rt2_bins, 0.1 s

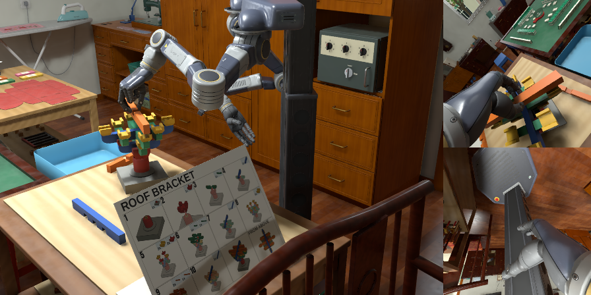R 85 -81 832, -42 90 -13, -31 -27 -91, 96, tips 15 -12 123, 21 106 124, 4 106 125, -13 107 122, -28 104 102. L 474 233 1070, 1 0 -100, -94 -33 0, 14, tips 15 -32 124, 23 -61 125, 6 -61 125, -10 -42 56, -22 -42 51. Base. Camera 244 1829 1606, -3 -92 -40, -100 5 -3

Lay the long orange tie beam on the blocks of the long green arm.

0 128 128 128 128 128 128 0 128 128 128 128 128 128 128 128 128 128 128 128 128 128 128 128 128 126 129 129 128 255 128 128 128 128 128 128 128 128 128 128 128 128 128 128 128 128 128 128
